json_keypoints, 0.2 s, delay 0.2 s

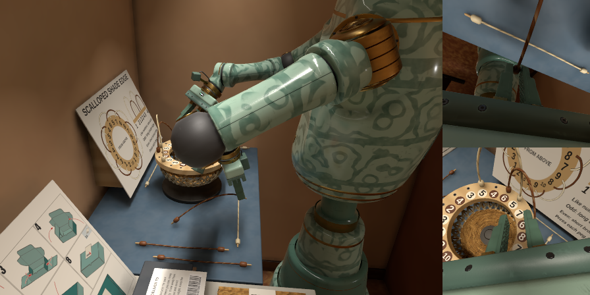R 511 -74 208, 49 56 -67, 85 -47 24, 24. L 269 104 104, -25 -15 -96, 46 -89 1, 12. Base. Camera 92 882 651, 26 -85 -46, -95 -30 3
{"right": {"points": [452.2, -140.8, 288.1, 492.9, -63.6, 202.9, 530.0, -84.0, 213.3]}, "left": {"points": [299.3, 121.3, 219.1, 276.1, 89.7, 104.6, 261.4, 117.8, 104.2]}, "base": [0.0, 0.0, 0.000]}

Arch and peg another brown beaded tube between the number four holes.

{"right": {"points": [410.6, -92.4, 315.7, 467.3, -21.9, 234.0, 501.6, -37.8, 255.6]}, "left": {"points": [305.7, 132.1, 289.9, 283.4, 114.9, 172.8, 278.0, 134.1, 172.7]}}
